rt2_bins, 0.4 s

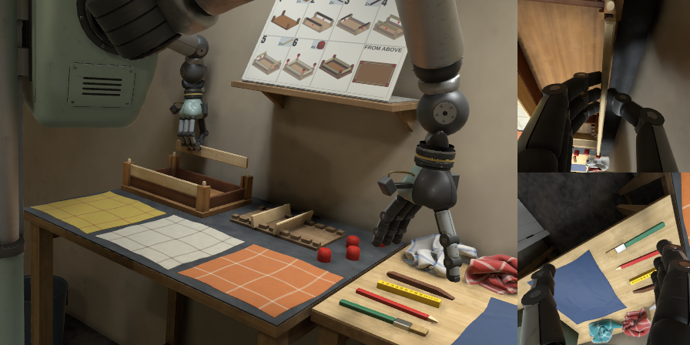R 508 -379 168, 0 0 -100, 0 100 0, 126, tips 0 -75 145, 23 74 147, 0 74 147, -23 74 147. L 511 600 138, 4 -18 -98, 91 41 -4, 2, tips 0 10 145, 23 -9 146, 0 -9 146, -23 -9 147. Base. Camera -138 -969 480, 48 85 -24, 88 -47 9

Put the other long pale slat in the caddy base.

0 128 128 128 128 128 128 0 128 128 128 128 128 128 128 128 128 128 128 128 128 128 123 128 128 126 255 128 128 128 128 128 128 128 128 128 128 128 128 128 128 128
